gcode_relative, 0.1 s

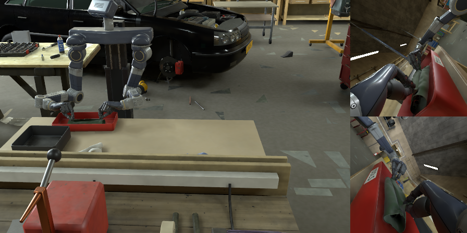R 425 -175 883, 47 59 -66, 0 75 67, 0, tips 13 39 124, 20 48 125, 7 49 126, -10 42 56, -22 42 51. L 401 -8 883, 46 -59 -66, 0 74 -67, 0, tips 14 -40 125, 26 -46 124, 6 -47 125, -10 -43 56, -22 -41 51. Base. Camera 2220 527 1744, -90 -5 -43, -5 100 -1

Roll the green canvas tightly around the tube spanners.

G4 P0
